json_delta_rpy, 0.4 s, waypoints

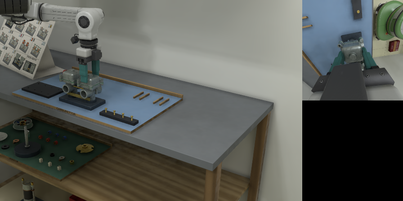R 623 -62 131, 0 0 -100, -100 1 0, 57. Base. Camera -581 -1080 705, 78 48 -39, 53 -85 2

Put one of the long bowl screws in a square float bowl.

{"arm": {"position": {"x": 0.3, "y": 0.2, "z": 3.4}, "rotation": {"roll": 0.0, "pitch": -0.1, "yaw": 0.0}, "grip": 0.77}, "base": {"forward": 0.0, "left": -0.2, "turn_left": 0.0}}
